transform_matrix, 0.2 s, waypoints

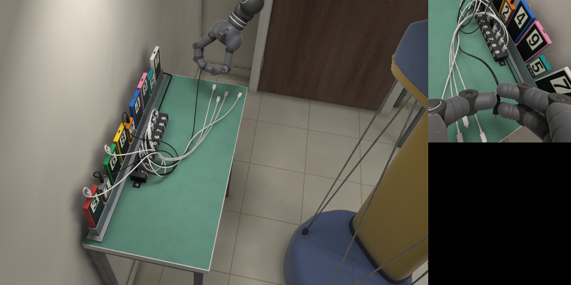R 470 -607 964, 62 4 -78, 42 -86 29, 0, tips 0 -16 158, 15 5 160, -15 9 161. Base. Camera 896 324 1889, -28 -54 -79, -91 41 4
matrix: 0.665 0.415 0.620 0.470 0.503 -0.863 0.039 -0.607 0.552 0.286 -0.783 0.964; gripper: 0.000; thumb: 0.000 -0.016 0.158; index: 0.015 0.005 0.160; middle: -0.015 0.009 0.161
base: 0.000 0.000 0.000

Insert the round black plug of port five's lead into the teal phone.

matrix: 0.609 0.173 0.774 0.516 0.321 -0.946 -0.040 -0.628 0.726 0.273 -0.632 0.994; thumb: 0.000 -0.011 0.156; index: 0.015 0.001 0.158; middle: -0.015 0.004 0.158
